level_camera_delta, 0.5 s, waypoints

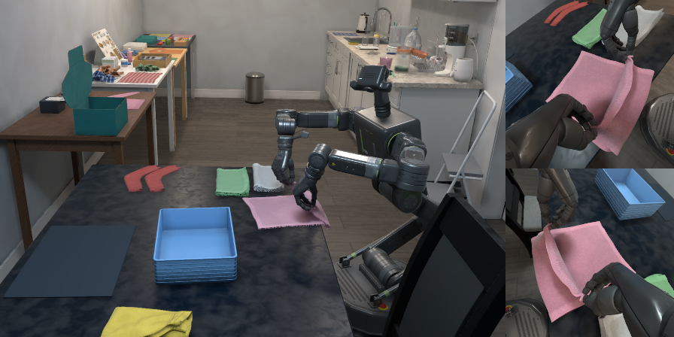R 177 797 1869, 41 91 11, -58 35 -73, 0, tips 15 43 124, 22 57 126, 4 52 125, -13 49 121, -27 51 109. L 233 796 1666, 40 91 11, 88 -34 -34, 1, tips 15 -39 124, 21 -56 125, 4 -54 124, -12 -51 122, -28 -53 109. Base. Camera 1632, 1 37 93, 100 -2 0

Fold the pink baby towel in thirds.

R471541491507507488500t501507498i499493497m500500500r500501500l499501500 L472541491500493485499t501492497i500505498m500501500r500501500l500498500 B500500500
